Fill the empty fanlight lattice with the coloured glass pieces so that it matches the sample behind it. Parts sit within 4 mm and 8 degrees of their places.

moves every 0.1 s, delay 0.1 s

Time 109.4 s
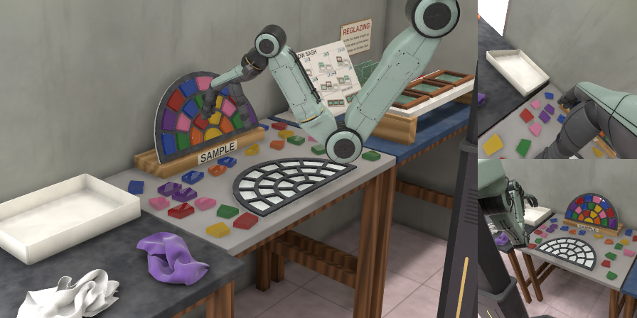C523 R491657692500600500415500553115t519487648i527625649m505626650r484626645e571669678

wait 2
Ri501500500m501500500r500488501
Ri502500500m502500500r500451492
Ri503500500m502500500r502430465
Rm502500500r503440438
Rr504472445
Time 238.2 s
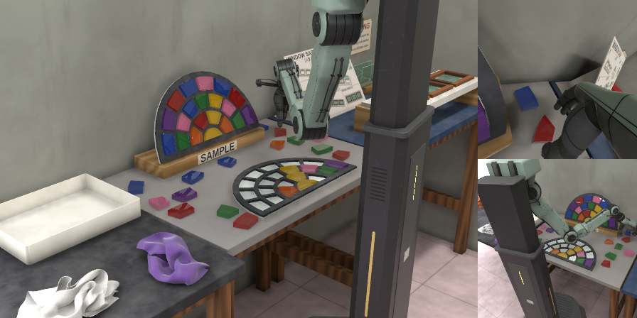C523 R541718868501600500507500600074t519509649i531603650m508603650r487549580e558684756

R500500501500467501500
R500500501500467501500
R500500500500467501500
R500500500499466501500
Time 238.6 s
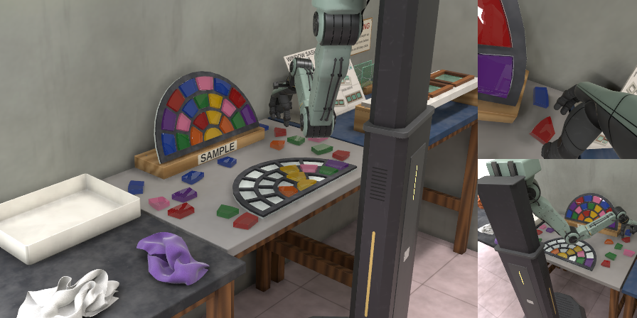C523 R542718868501600500457500590074t519509649i531603650m508603650r487549580e564683759

R500501500499465501500
R500501501499464501500
R500502500499464501500
R500502500499466501500
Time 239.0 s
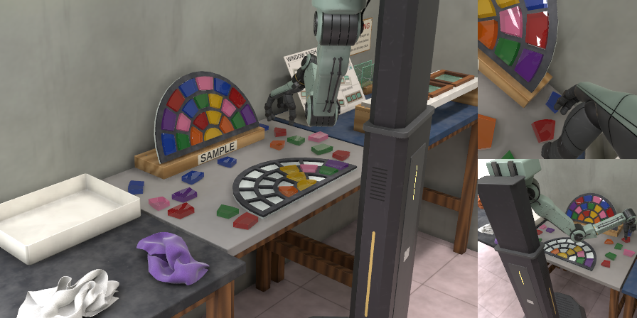C523 R542719868501600501417500556074t519509649i531603650m508603650r487549580e568676770

R500503500499471501500
R500502500499478500500
R500502500499485500500
R500502500499490500500
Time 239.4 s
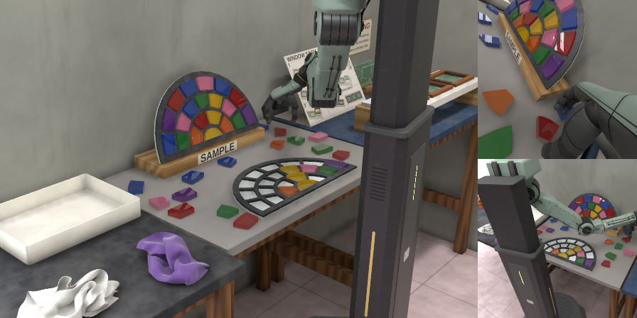C523 R542720868500600501401500514074t519509649i531603650m508603650r487549580e569665782

R501503499500495500500
R500502500500498500500
R500501500
hold
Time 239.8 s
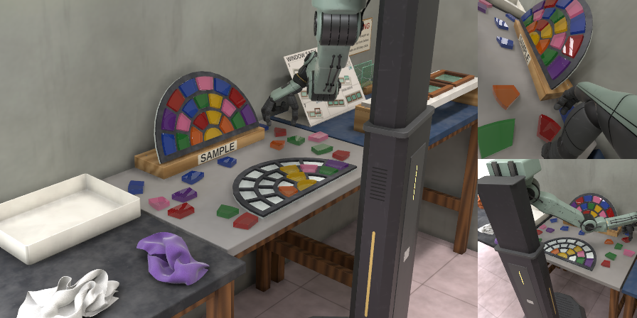C523 R542721868500600500400500504074t519509649i531603650m508603650r487549580e569660786

hold
hold
R500511499t500503500i500498500m500498500
R499522499t500506500i500495500m500494500
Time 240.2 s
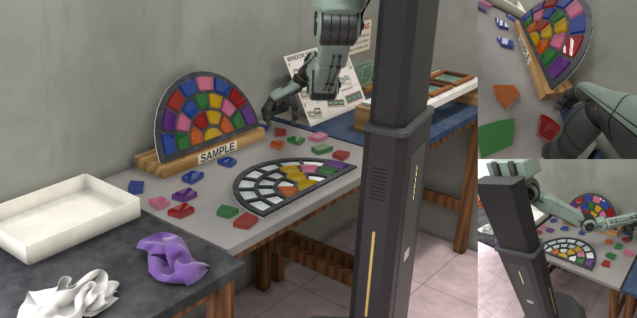C523 R542722868500600500400500504074t519509649i531603650m508603650r487549580e569661786

R499520499t500509500i500492500m500491500
R500511500t500511500i500490500m500489500
Rt500511500i500489500m500489500
Rt500510500i500489500m500489500
